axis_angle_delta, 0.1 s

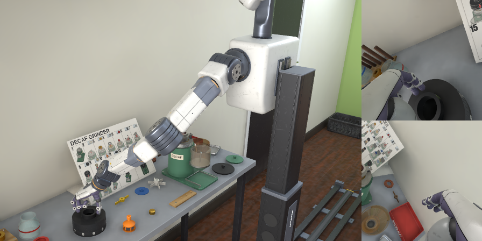R 450 -300 396, 0 0 -100, 87 50 0, 96, tips 15 -12 123, 21 106 124, 4 106 125, -13 107 122, -28 104 102. L 439 574 82, -1 0 -100, -89 -46 1, 67, tips 15 -5 124, 23 -88 126, 6 -87 125, -10 -40 66, -21 -39 60. Base. Camera -642 1353 961, 58 -73 -36, -77 -63 3

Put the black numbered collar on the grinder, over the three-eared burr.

right position: 0.0 0.0 0.0; thumb: 0.0 0.0 0.0; index: 0.0 0.0 0.0; ring: 0.0 0.0 0.0
left position: 0.0 0.0 -0.9; rotation: 0.97 -0.01 0.22 0.2; gripper: 6.0; thumb: 0.0 -0.5 0.0; index: 0.0 0.4 0.0; middle: 0.0 0.5 0.0; ring: 0.0 0.0 0.0; little: 0.0 0.0 0.0
